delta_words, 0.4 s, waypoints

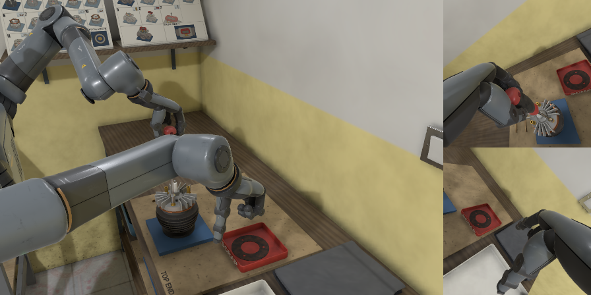R 27 454 600, 0 100 1, 68 0 73, 71, tips 17 -13 122, 29 105 124, 6 43 74, -13 40 66. L -145 389 879, -1 100 0, -73 -1 -69, 26, tips 17 -27 123, 26 -70 124, 6 -68 124, -13 -40 62. Base. Camera 738, -1 43 90, 100 2 0

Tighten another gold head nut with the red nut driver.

R right 1 down 1 near 1 tipaway 0 close 1t500500500i500500500m500500500r500500500 L up 1 near 1 tipnear 1 cw 52 close 15t501488497i499508498m500505498r500500497 B500500500
